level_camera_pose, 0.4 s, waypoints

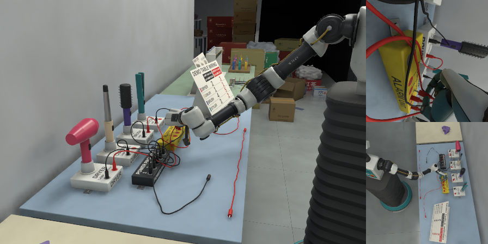R -28 503 1354, 18 46 87, -97 -3 22, 1, tips 18 34 107, 19 55 109, 6 45 62, -10 43 56, -22 42 51. Base. Camera 1379, 0 34 94, 100 0 0
R493626589518546587403497522001t500500500i500500500m500500500r500500500l500500500 B500500500

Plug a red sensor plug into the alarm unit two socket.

R493626589518546587403497522000t501508497i501492496m500499500
